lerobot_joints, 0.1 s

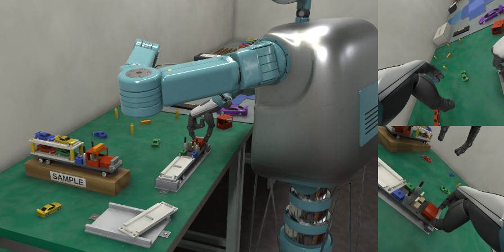R joints 62 2 -86 115 19 -99 78, 359 103 53, -1 4 -100, 94 34 1, 15, tips 15 27 124, 15 68 125, 6 45 63. L joints 80 72 -68 126 73 -62 25, 467 253 168, 0 0 -100, -87 50 0, 63, tips 15 -8 125, 24 -86 125, 6 -86 125. Torso joints 264. Base. Camera -450 1117 589, 60 -71 -36, -76 -65 1
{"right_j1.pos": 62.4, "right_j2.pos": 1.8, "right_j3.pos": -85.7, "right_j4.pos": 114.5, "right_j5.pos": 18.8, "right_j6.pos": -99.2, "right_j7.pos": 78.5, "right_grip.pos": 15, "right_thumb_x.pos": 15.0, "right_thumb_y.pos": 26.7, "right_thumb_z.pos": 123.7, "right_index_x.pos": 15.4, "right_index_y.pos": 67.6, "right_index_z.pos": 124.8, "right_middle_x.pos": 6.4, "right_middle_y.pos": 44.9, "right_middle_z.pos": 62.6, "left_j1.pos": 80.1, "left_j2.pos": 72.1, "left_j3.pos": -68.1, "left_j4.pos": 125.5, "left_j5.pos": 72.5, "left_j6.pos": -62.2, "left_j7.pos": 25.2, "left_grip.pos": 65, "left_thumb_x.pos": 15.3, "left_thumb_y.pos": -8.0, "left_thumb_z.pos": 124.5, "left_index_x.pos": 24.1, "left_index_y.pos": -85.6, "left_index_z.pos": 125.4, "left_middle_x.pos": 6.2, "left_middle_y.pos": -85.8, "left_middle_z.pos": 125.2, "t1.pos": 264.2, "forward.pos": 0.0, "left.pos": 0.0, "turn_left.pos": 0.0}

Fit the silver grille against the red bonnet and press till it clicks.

{"right_j1.pos": 63.2, "right_j2.pos": 1.7, "right_j3.pos": -86.5, "right_j4.pos": 114.6, "right_j5.pos": 19.5, "right_j6.pos": -99.8, "right_j7.pos": 79.2, "right_grip.pos": 0, "right_thumb_x.pos": 16.6, "right_thumb_y.pos": 43.9, "right_thumb_z.pos": 119.0, "right_index_x.pos": 17.7, "right_index_y.pos": 51.3, "right_index_z.pos": 120.0, "right_middle_x.pos": 6.4, "right_middle_y.pos": 44.9, "right_middle_z.pos": 62.5, "left_j1.pos": 80.3, "left_j2.pos": 72.2, "left_j3.pos": -68.0, "left_j4.pos": 125.6, "left_j5.pos": 72.7, "left_j6.pos": -62.3, "left_j7.pos": 25.2, "left_grip.pos": 66, "left_thumb_x.pos": 15.6, "left_thumb_y.pos": -7.9, "left_thumb_z.pos": 124.5, "left_index_x.pos": 24.1, "left_index_y.pos": -86.0, "left_index_z.pos": 125.4, "left_middle_x.pos": 6.2, "left_middle_y.pos": -86.1, "left_middle_z.pos": 125.2, "t1.pos": 263.5, "forward.pos": 0.0, "left.pos": -0.1, "turn_left.pos": 0.0}
